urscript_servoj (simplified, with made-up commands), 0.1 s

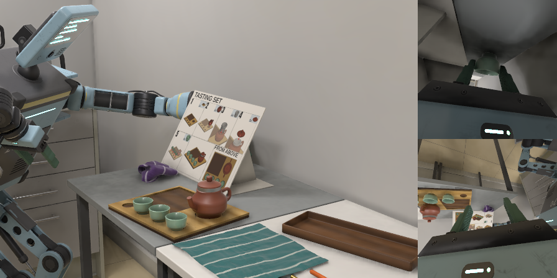R joints 131 85 -78 103 -50 88 119, 441 -382 172, 7 64 -77, -100 10 -1, 70. L joints 109 38 -67 56 92 -53 -27, 779 300 33, 57 -42 -70, 59 81 0, 53. Torso joints 289. Base. Camera 1293 -1595 579, -31 92 -24, 95 32 0
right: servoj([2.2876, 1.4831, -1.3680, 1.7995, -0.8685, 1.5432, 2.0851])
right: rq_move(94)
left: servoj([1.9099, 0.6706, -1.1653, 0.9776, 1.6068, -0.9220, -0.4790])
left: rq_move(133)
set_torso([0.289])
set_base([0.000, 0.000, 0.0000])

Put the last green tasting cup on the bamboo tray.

left: servoj([1.9329, 0.7005, -1.1589, 1.0271, 1.5973, -0.9526, -0.4417])
left: rq_move(165)
